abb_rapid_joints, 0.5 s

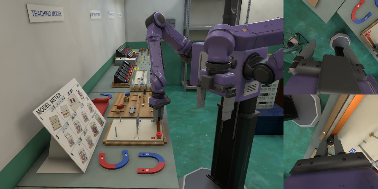R joints 136 11 28 124 -50 -37 159, 380 -120 36, 0 0 -100, 99 16 0, 24. L joints 161 49 26 105 -22 -98 59, 464 315 277, 0 0 -100, 0 -100 0, 94. Torso joints 727. Base. Camera 947 730 558, -45 -82 -35, -87 49 -2
T_ROB_R: MoveAbsJ [135.5,10.8,28.4,124.0,-49.5,-37.0,159.4], vmax, fine, tool0;
T_ROB_R: g_MoveTo 24.1;
T_ROB_L: MoveAbsJ [161.2,48.7,25.8,105.3,-22.2,-97.9,58.6], vmax, fine, tool0;
T_ROB_L: g_MoveTo 94.0;
Set_torso [727.4];
Set_base [0.0,0.0,0.0];

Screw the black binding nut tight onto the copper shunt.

T_ROB_R: MoveAbsJ [135.6,10.7,28.2,124.1,-49.5,-36.5,159.9], vmax, fine, tool0;
T_ROB_R: g_MoveTo 34.1;
